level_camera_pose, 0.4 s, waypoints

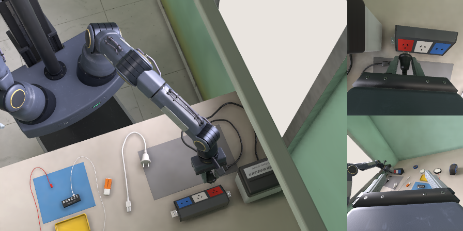R -582 1262 485, 85 16 -51, -52 41 -75, 110. L 109 1503 442, 11 95 -29, -94 0 -35, 36. Base. Camera 1588, -1 91 41, 100 1 0
R355816371585516449448541425110 L527876361511595471406500465036 B500500500

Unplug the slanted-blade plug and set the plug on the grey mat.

R354815371585515449448541425110 L514880370522578441406500465027
